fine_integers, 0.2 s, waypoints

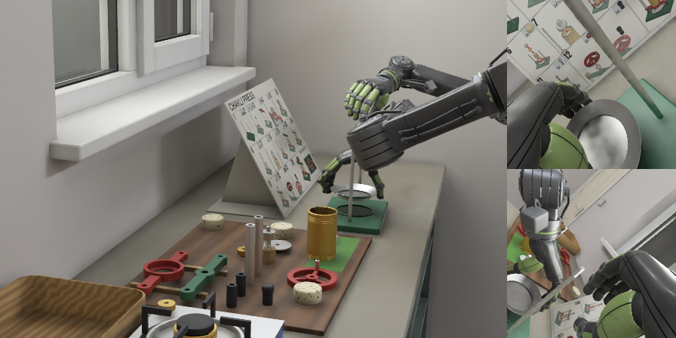R 549 -80 207, 11 58 -81, -15 81 57, 30, tips 15 25 124, 21 69 126, 4 70 125, -12 70 122, -28 72 109. L 501 50 65, 7 2 -100, -97 -25 -7, 96, tips 15 22 118, 22 -99 124, 4 -97 125, -12 -100 121, -28 -112 97. Base. Camera -394 1657 588, 57 -78 -25, -80 -60 2
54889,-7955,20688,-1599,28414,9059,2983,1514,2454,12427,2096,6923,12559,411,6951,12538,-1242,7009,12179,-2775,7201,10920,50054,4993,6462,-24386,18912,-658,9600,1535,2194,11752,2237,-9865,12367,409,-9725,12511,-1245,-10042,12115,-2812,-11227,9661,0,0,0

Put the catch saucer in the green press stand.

54876,-7927,20648,-1641,28419,9036,2950,1514,2413,12439,2094,6924,12562,407,6970,12543,-1245,7002,12182,-2767,7185,10920,50054,5028,5187,-24367,18887,-690,9071,1494,2058,11767,2202,-9363,12459,411,-9600,12517,-1250,-10073,12137,-2824,-11277,9619,-12,-21,1
